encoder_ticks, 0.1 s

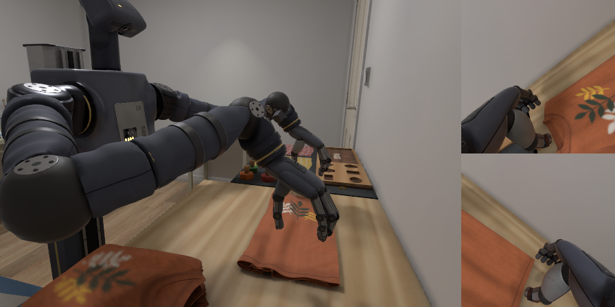R joints 74 43 -69 109 49 -85 61, 577 -160 102, 1 0 -100, 100 0 1, 59, tips 15 10 125, 21 84 125, 4 84 125, -13 85 122, -28 86 110. L joints 64 47 -55 110 48 -87 51, 576 211 101, 0 0 -100, -100 0 0, 60, tips 15 -10 125, 21 -84 125, 4 -85 125, -13 -85 122, -28 -87 110. Torso joints 591. Base. Camera 592 -666 355, -28 93 -24, 96 29 1
2892,2536,1262,3288,2609,1082,2738,59,15,10,125,21,84,125,4,84,125,-13,85,122,-28,86,110,2774,2584,1419,3297,2592,1062,2627,60,15,-10,125,21,-84,125,4,-85,125,-13,-85,122,-28,-87,110,591,0,0,2048

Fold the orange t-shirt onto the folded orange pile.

2892,2529,1263,3270,2623,1111,2690,61,15,10,125,21,85,125,4,85,125,-13,85,122,-28,87,110,2768,2592,1422,3314,2611,1079,2597,61,15,-10,125,21,-85,125,4,-85,125,-13,-86,122,-28,-87,110,591,0,0,2048
